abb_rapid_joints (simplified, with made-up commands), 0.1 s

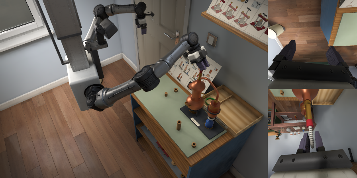R joints 130 26 -120 61 -96 97 -96, 662 -343 1291, 32 -58 -75, 88 48 0, 19. L joints 133 49 -116 91 117 -98 38, 516 325 1190, 0 0 -100, 0 -100 0, 94. Torso joints 278. Base. Camera 78 -1116 2115, 15 67 -73, 95 -30 -8
T_ROB_R: MoveAbsJ [130.2,25.8,-119.7,61.0,-96.1,97.2,-96.1], v10, fine, tool0;
T_ROB_R: g_MoveTo 18.7;
T_ROB_L: MoveAbsJ [132.5,49.1,-115.7,91.2,116.7,-97.6,37.6], v10, fine, tool0;
T_ROB_L: g_MoveTo 94.0;
Set_torso [277.9];
Set_base [0.0,0.0,0.0];

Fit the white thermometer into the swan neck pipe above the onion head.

T_ROB_R: MoveAbsJ [130.8,24.6,-119.3,58.1,-95.9,98.0,-98.4], v150, fine, tool0;
Set_base [0.0,-0.2,0.0];
